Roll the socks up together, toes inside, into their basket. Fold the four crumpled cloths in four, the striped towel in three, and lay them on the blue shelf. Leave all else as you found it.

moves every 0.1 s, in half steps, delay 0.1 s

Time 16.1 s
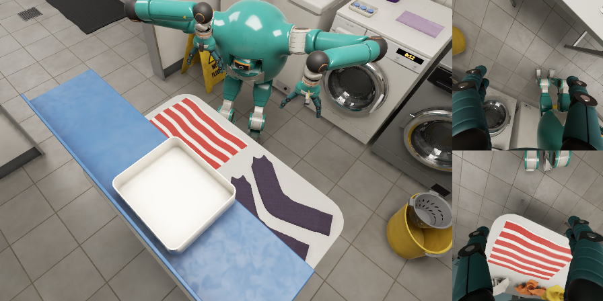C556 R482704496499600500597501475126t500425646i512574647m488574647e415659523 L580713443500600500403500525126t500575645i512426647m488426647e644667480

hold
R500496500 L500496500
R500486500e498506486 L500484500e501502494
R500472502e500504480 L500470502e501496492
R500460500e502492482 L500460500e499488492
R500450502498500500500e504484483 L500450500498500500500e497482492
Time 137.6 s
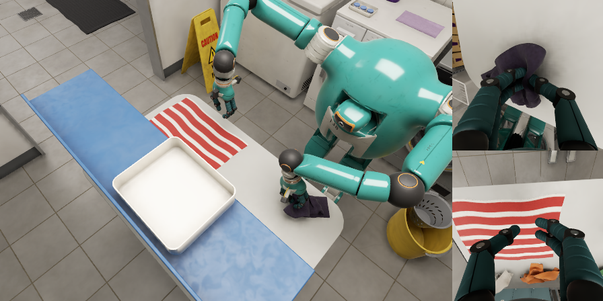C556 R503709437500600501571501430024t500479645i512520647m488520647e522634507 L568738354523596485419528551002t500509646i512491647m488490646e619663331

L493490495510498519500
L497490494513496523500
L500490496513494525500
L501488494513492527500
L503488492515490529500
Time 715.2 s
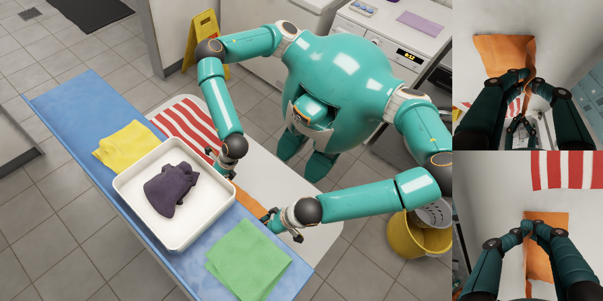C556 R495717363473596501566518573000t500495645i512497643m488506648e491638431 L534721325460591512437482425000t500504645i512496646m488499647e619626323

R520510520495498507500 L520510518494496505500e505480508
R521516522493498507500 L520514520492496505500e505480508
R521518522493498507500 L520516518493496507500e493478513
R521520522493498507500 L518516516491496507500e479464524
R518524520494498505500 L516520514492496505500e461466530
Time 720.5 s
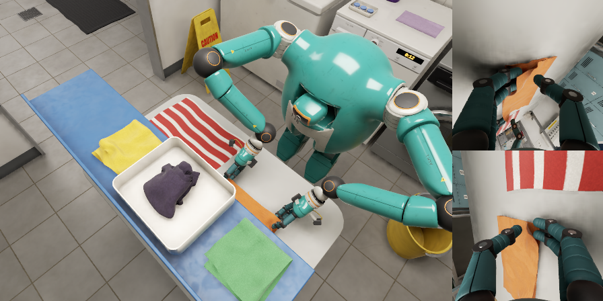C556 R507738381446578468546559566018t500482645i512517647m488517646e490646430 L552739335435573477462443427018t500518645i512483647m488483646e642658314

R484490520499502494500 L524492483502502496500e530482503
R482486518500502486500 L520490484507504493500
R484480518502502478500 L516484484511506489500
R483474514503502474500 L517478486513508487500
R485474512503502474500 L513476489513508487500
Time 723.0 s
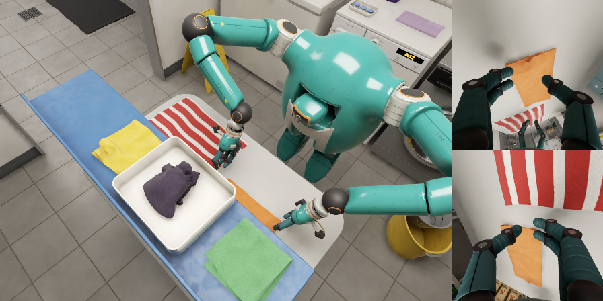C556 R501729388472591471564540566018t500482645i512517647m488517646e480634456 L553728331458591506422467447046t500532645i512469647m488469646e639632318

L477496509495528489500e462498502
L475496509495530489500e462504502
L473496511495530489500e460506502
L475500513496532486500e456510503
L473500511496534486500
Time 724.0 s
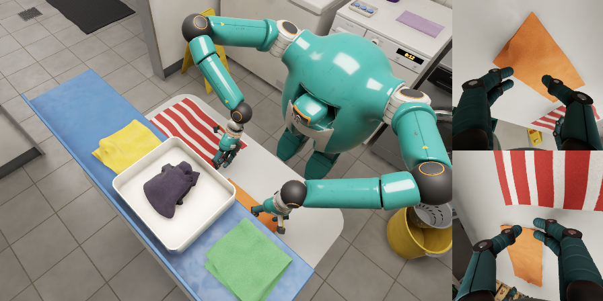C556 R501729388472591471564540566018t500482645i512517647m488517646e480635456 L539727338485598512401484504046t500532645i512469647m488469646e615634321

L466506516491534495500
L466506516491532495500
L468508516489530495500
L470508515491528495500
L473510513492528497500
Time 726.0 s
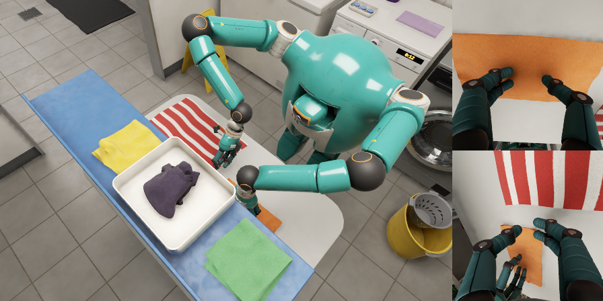C556 R501729388472591471564540566018t500482645i512517647m488517646e480635456 L522739347500600500426500567046t500532645i512469647m488469646e586645335

L502514500
L502512500
L500508500
hold
L500500500
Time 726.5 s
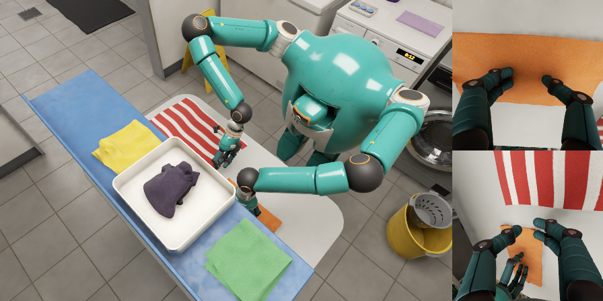C556 R501729388472591471564540566018t500482645i512517647m488517646e480635456 L522742347500600500426500567046t500532645i512469647m488469646e586647334

hold
hold
L500502500
L500504500
L500506500
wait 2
L500504500
hold
L500506500
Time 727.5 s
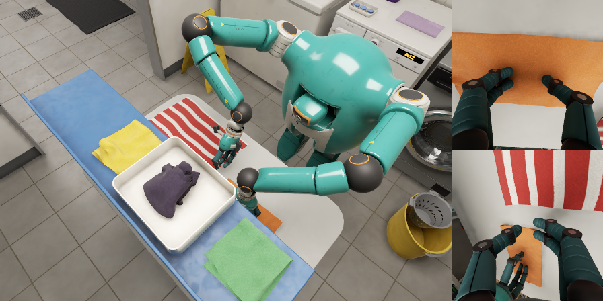C556 R501729388472591471564540566018t500482645i512517647m488517646e480635456 L522743347500600500426500567046t500532645i512469646m488469646e586648335

hold
L500504500m500500501
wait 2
Lt500495500i500505500m500505500
hold
Lm500505500
Lt500495500i500505500m500505500
Li500505500m500505500
Lt500496500m500505500
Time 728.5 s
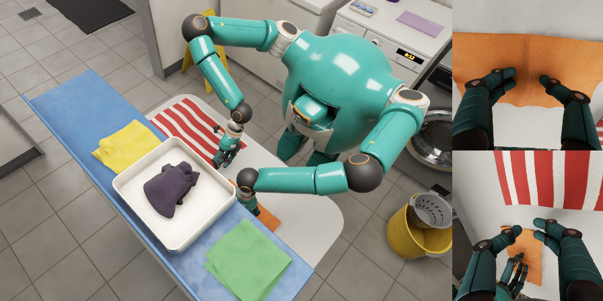C556 R501729388472591471564540566018t500482645i512517647m488517646e480635456 L522743347500600500426500567037t500527645i512474646m488473646e586648335

Lt500496500i500504500m500505500
Lt500496500i500504500m500504500
Lt500496500i500504500m500504500
Lt500496500i500504500m500504500
Lt500496500i500504500m500504500
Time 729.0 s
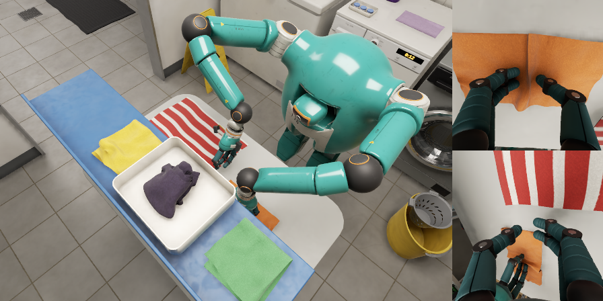C556 R501729388472591471564540566018t500482645i512517647m488517646e480635456 L522743347500600500426500567025t500522645i512480646m488479646e586648335

Lt500496500i500504500m500504500
Lt500496500i500504500m500504500
Lt500496500i500504500m500504500
L502506500t500496500i500504500m500504500
Lt500496500i500504500m500504500
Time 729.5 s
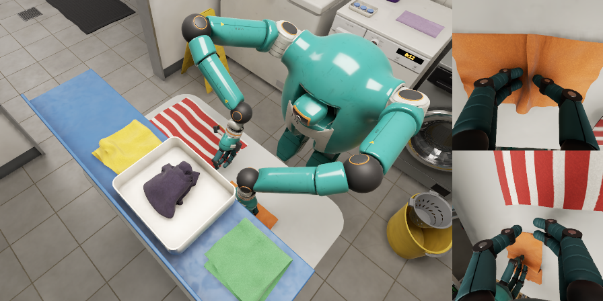C556 R501729388472591471564540566018t500482645i512517647m488517646e480635456 L522743347500600500426500567014t500516645i512485646m488485646e586648335

Lt500496500i500504500
Lt500496501i500504501m500504501
L500504500t500496501i500504501
Lt500496500i500504500m500504500
Lt500494500i500506500m500505500
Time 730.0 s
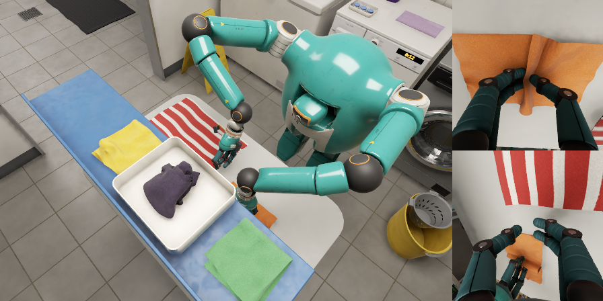C556 R501729388472591471564540566018t500482645i512517647m488517646e480635456 L522743347500600500426500567004t500511646i512490647m488489647e586648334

Lt500494500i500506500m500506500
Lt500499500i500506500
L502506500i500502499m500507499
Lm500508498
Lt500484493i500512494m500511495
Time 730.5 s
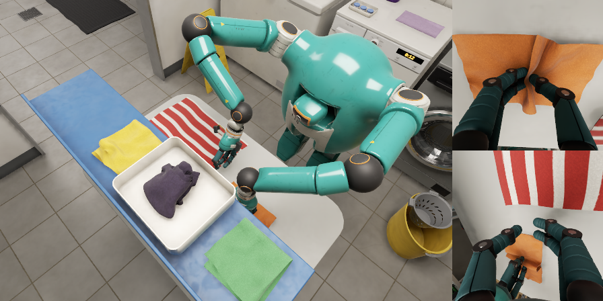C556 R501729388472591471564540566018t500482645i512517647m488517646e480635456 L522742347500600500426500567001t500511647i512492648m488493648e586647334

L500504502t500473486i500521490m500519490
Lt500466478i500527485m500525485
hold
hold
L502504500
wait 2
L500506500
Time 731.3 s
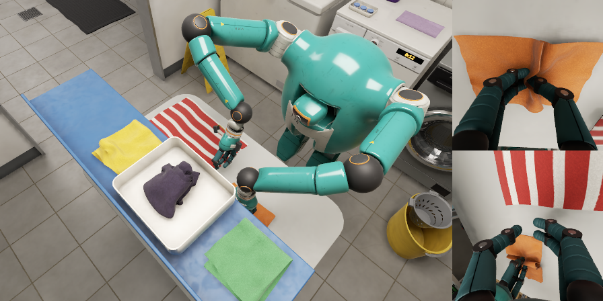C556 R501728388472591471564540566018t500482645i512517647m488517646e480635456 L522743347500600500426500567000t500507645i512495646m488495647e586648334

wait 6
L502504500
hold
hold
hold
hold
hold
L500506500
hold
hold
hold
hold
hold
L502494500
L502482500
L500472498
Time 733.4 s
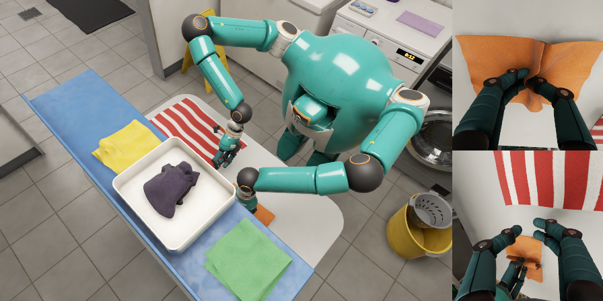C556 R501729388472592471564540566018t500482645i512517647m488517646e480635456 L522742347500600500426500567000t500507645i512495646m488495647e586647334

L500468500
L502464500
L500460500
L500456500
L502454500
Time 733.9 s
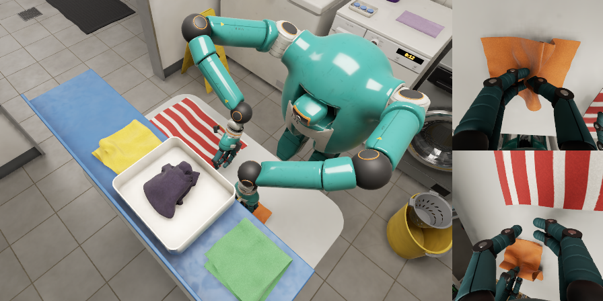C556 R501728388472591471564540566018t500482645i512517647m488517646e480635456 L522732347500600500426500567000t500507645i512495646m488495647e588642334

L502450500
L502450500
L500450500
L502452502
L502454502
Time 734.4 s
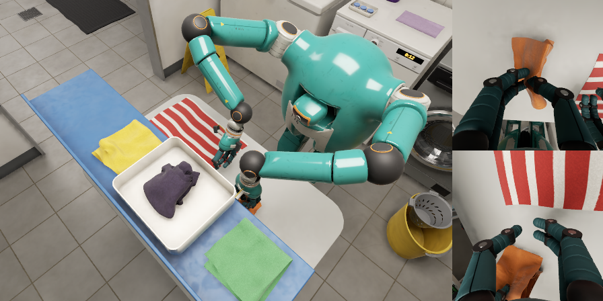C556 R501729388472591471564540566018t500482645i512517647m488517646e480635456 L522718347500600500426500567000t500507645i512495646m488495647e591635334

L502458500
L502464502e505478506
L502468500e505478506
L502470500
L500476500
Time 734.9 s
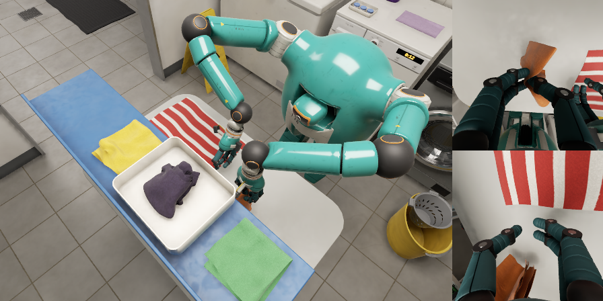C556 R501729388472591471564540566018t500482645i512517647m488517646e480635456 L523708347500600500426500567000t500507645i512495646m488495647e593628334

L500484500
hold
hold
hold
hold
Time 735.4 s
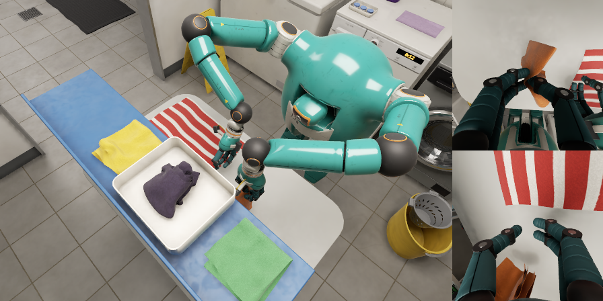C556 R501729388472591471564540566018t500482645i512517647m488517646e480635456 L523705347500600500426500567000t500507645i512495646m488495647e594627335

hold
hold
hold
hold
hold
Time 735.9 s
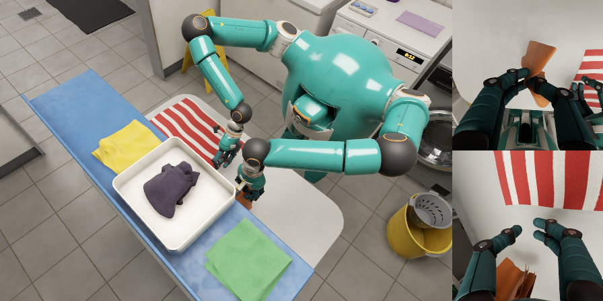C556 R501729388472591471564540566018t500482645i512517647m488517646e480635456 L523705347500600500426500567000t500507645i512495646m488495647e594627335

hold
hold
hold
hold
hold
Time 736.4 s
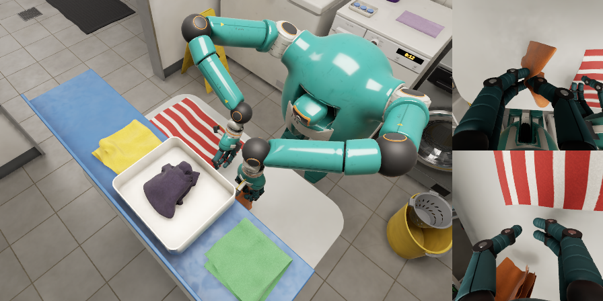C556 R501729388472591471564540566018t500482645i512517647m488517646e480635456 L523705347500600500426500567000t500507645i512495646m488495647e594627335

hold
hold
hold
hold
hold
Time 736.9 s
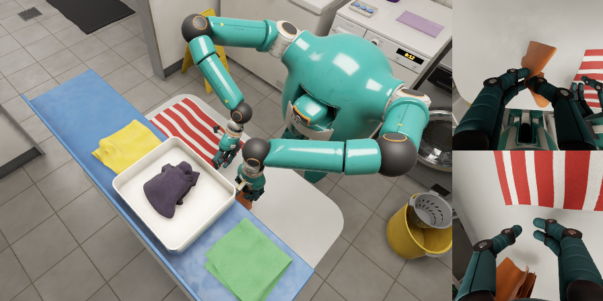C556 R501729388472591471564540566018t500482645i512517647m488517646e480635456 L523705347500600500426500567000t500507645i512495646m488495647e594627335

hold
hold
hold
hold
hold
hold
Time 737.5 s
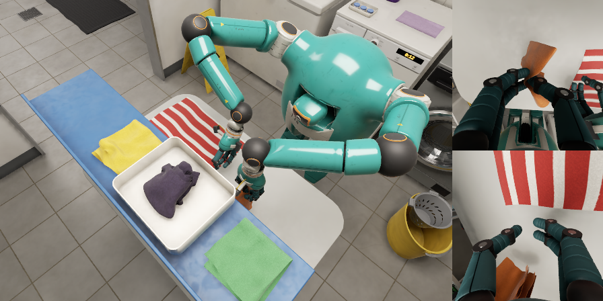C556 R501729388472591471564540566018t500482645i512517647m488517646e480635456 L523705347500600500426500567000t500507645i512495646m488495647e594627335

hold
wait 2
L506486499500494500500
L510474497502490502500
L512468497502488502500
L513470494500488502500
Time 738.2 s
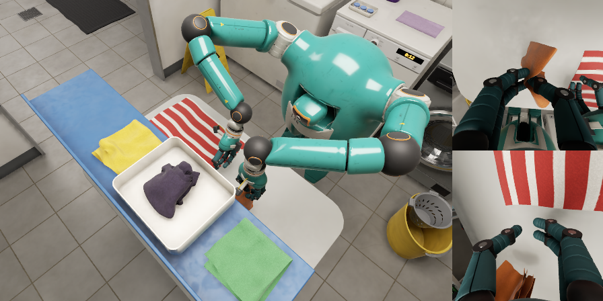C556 R501729388472591471564540566018t500482645i512517647m488517646e480635456 L524702347499600500423499564000t500507645i512495646m488495647e595625334

L511468495500488502500
L512468497502488502500
L511468495502488502500
L513466494500488502500
L513464494500486502500
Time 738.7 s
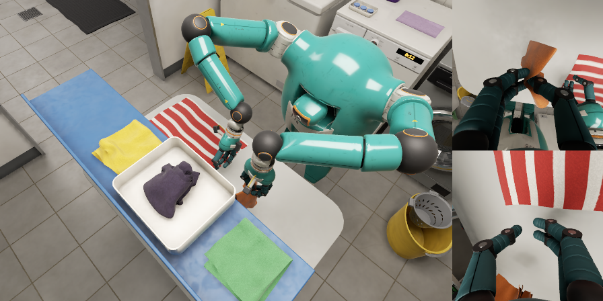C556 R501729388472591471564540566018t500482645i512517647m488517646e480635456 L527694346497600501417497555000t500507645i512495646m488495647e601621333

L513466494502486500500
L513464494502486500500
L511464495500486502500
L513462493500486502500e521478504
L513462493502486502500e521476506
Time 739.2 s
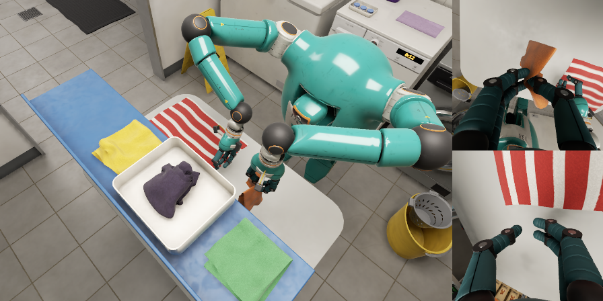C556 R501729388472591471564540566018t500482645i512517647m488517646e480635456 L531684344496600502410495544000t500507645i512495646m488495647e606616333

L513460493502484504500
L515462490500484502500
L515458490500484502500
L513456491502482502500
L513456489502482504500
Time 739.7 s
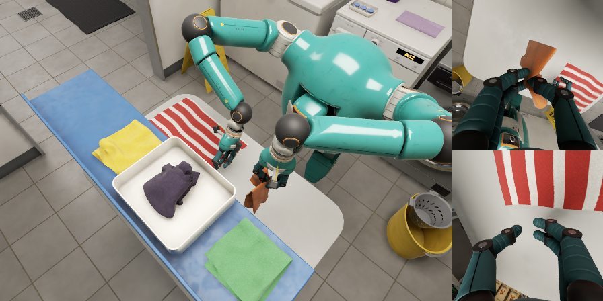C556 R501729388472591471564540566018t500482645i512517647m488517646e480635456 L534674342493600502405493530000t500507645i512495646m488495647e613610334

L515456488500482504500
L515454488499480506500
L515452486499478510500
L517450486497476512500
L516450484497476510500
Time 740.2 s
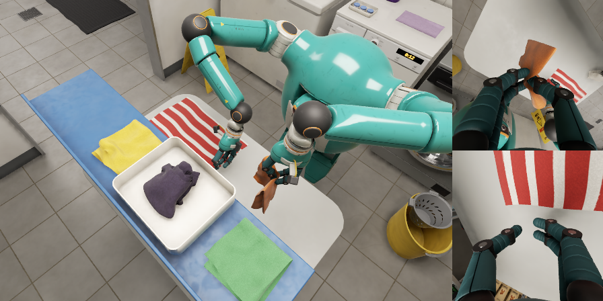C556 R501729388472591471564540566018t500482645i512517647m488517646e480635456 L538661338487599501402487512000t500507645i512495646m488495647e620606334

L516448484499476510500
L516448484499476512500e537480510
L516446484497474512500
L516446482497474510500
L516446482497474512500
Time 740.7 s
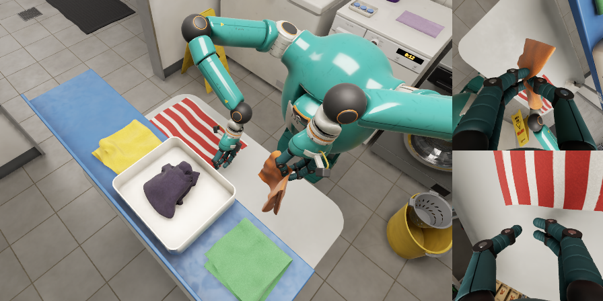C556 R501729388472591471564540566018t500482645i512517647m488517646e480635456 L542647334477597495403476490000t500507645i512495646m488495647e629601336

L516448482497474512500
L514448482497474512500
L514450482497474512500
L512452483497472512500
L510452481498472514500
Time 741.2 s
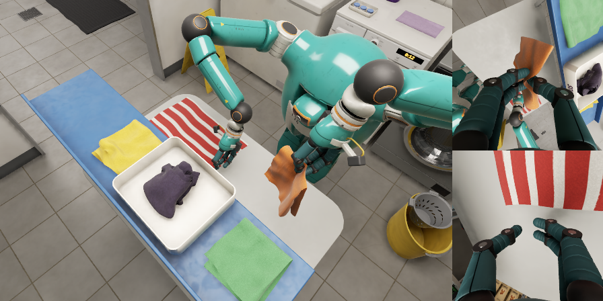C556 R501729388472591471564540566018t500482645i512517647m488517646e480635456 L546633329468594486412465468000t500506645i512495646m488495647e636598339

L508456481496474515500e516500500
L508460483494478515500e513504494
L503476490495488509500
hold
hold
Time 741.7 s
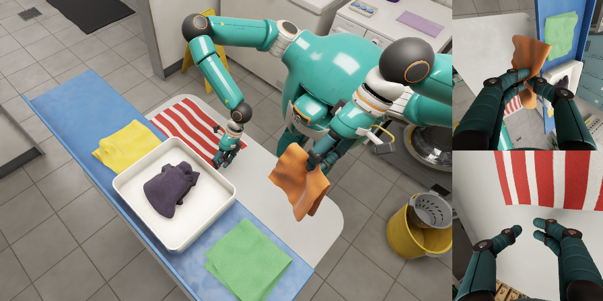C556 R501728388472591471564540566018t500482645i512517647m488517646e480634456 L548622324461589475425454452000t500506645i512495646m488495647e640597339

L500500500
hold
L499486490495494507500
L493470475488488515500e504506496
L486460463484484520500e497508492
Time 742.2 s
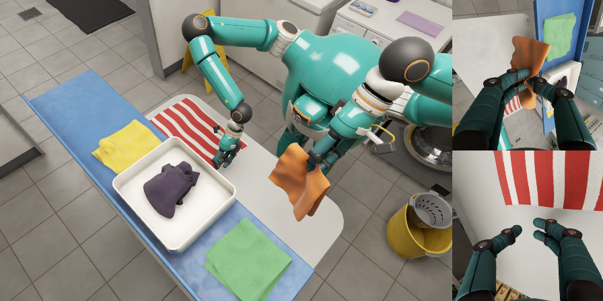C556 R501729388472591471564540566018t500482645i512517647m488517646e480635456 L548621323460588473427452452000t500506645i512495646m488495647e640597339

L481462456484482520500e496502498
L475462456484484520500
L471472455484484520500
L469478455484486520500
L467486459484488518500
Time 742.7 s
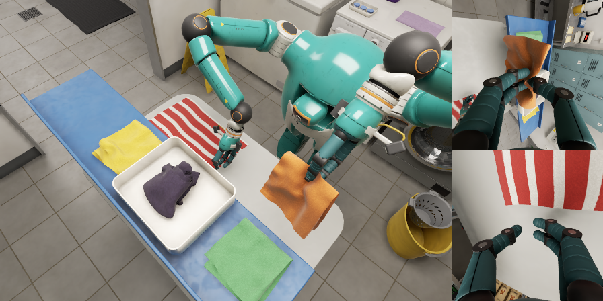C556 R501729388472591471564540566018t500482645i512517647m488517646e480635456 L542611312451574455445433450000t500506645i512495646m488495647e638597339

L468494461484490518500
L466498464486496516500
L466500462485500514500
L463498460485500514500
L463500460485500514500
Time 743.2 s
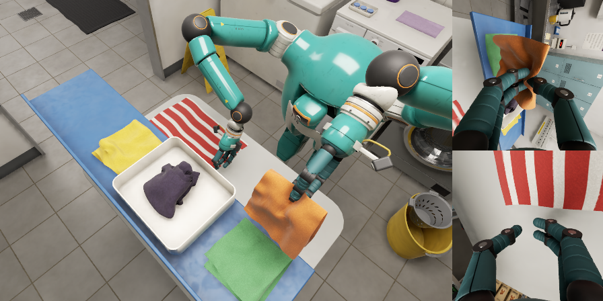C556 R501729388472591471564540566018t500482645i512517647m488517646e480635456 L533609302445561443458421456000t500506645i512495646m488495647e635599337

L461500460485500514500e483506496
L461500460487500513500
L464498462487500513500
R500502500 L466502462487500511500
L466502464487500511500t500470480
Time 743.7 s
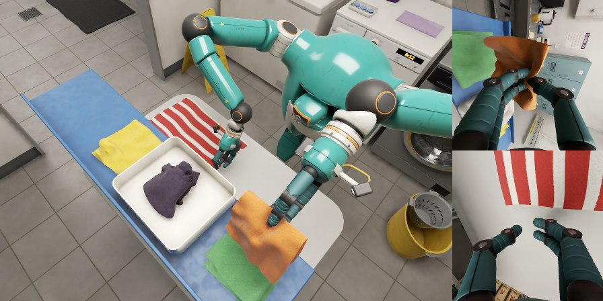C556 R501729388472591471564540566018t500482645i512517647m488517646e480635456 L522608290438544436469410468000t500506645i512495646m488495647e630602336

L466500465487500513500
L468500467489500511500
L470500467489500511500
L470500467489500511500
L470504469491500509500
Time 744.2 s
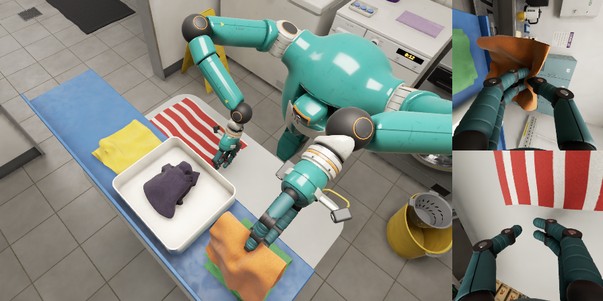C556 R501729388472591471564540566018t500482645i512517647m488517646e480635456 L513608280434531432479405478000t500506645i512495646m488495647e623606334

L473502471493498507500
L475502473493498507500
L475502475493500507500
L475504475493500507500e476510501
L477504474493500507500
